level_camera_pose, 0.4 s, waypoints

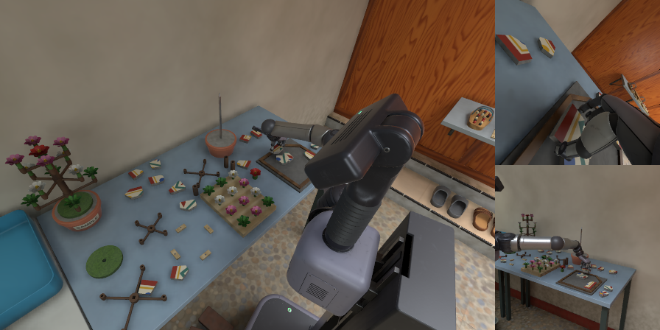R 185 815 971, 0 100 -1, 72 0 69, 38, tips 13 4 105, 12 72 105, 6 38 53, -8 35 47. Base. Camera 867, 3 69 72, 100 -5 0
R546704493500600499572500569038t500500500i500500500m500500500r500500500 B500500500

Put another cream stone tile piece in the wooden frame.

R548704494500600500572500569024t501515499i501485499m500500501r500499501 B500500499
